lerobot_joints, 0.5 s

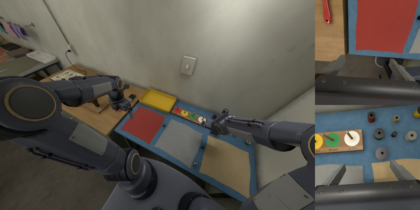R joints -32 33 -18 116 -50 21 59, 487 -113 938, 42 0 -91, 1 -100 0, 110. L joints 25 -7 -4 117 -21 61 -20, 282 396 1027, 0 0 -100, 0 -100 0, 110. Torso joints 530. Base. Camera 41 37 1541, 58 31 -76, 47 -88 0
{"right_j1.pos": -31.5, "right_j2.pos": 32.8, "right_j3.pos": -17.7, "right_j4.pos": 115.5, "right_j5.pos": -50.1, "right_j6.pos": 20.7, "right_j7.pos": 58.8, "right_grip.pos": 100, "left_j1.pos": 24.5, "left_j2.pos": -6.6, "left_j3.pos": -4.4, "left_j4.pos": 117.2, "left_j5.pos": -20.6, "left_j6.pos": 61.0, "left_j7.pos": -20.2, "left_grip.pos": 100, "t1.pos": 530.0, "forward.pos": 0.0, "left.pos": 0.0, "turn_left.pos": 0.0}

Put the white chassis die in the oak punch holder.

{"right_j1.pos": -22.8, "right_j2.pos": 36.5, "right_j3.pos": -17.6, "right_j4.pos": 112.5, "right_j5.pos": -50.7, "right_j6.pos": 15.6, "right_j7.pos": 53.3, "right_grip.pos": 68, "left_j1.pos": 24.5, "left_j2.pos": -6.6, "left_j3.pos": -4.4, "left_j4.pos": 117.2, "left_j5.pos": -20.6, "left_j6.pos": 61.0, "left_j7.pos": -20.2, "left_grip.pos": 100, "t1.pos": 530.0, "forward.pos": 0.1, "left.pos": 0.1, "turn_left.pos": 0.0}
